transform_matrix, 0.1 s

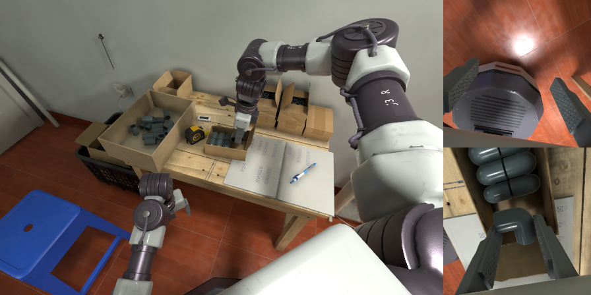R 562 -326 670, 6 7 -100, 75 -66 0, 44. L 445 -5 517, 0 0 -100, 0 -100 0, 104. Camera 124 -36 1226, 58 -29 -76, -45 -90 0
right matrix: 0.657 0.752 0.060 0.562 0.749 -0.659 0.067 -0.326 0.090 0.001 -0.996 0.670; gripper: 0.044
left matrix: 1.000 0.000 -0.002 0.445 0.000 -1.000 0.002 -0.005 -0.002 -0.002 -1.000 0.517; gripper: 0.104

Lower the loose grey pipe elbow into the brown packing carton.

right matrix: 0.656 0.752 0.062 0.561 0.749 -0.659 0.067 -0.327 0.092 0.002 -0.996 0.636; gripper: 0.037
left matrix: 1.000 0.000 -0.001 0.445 0.000 -1.000 0.001 -0.005 -0.001 -0.001 -1.000 0.517
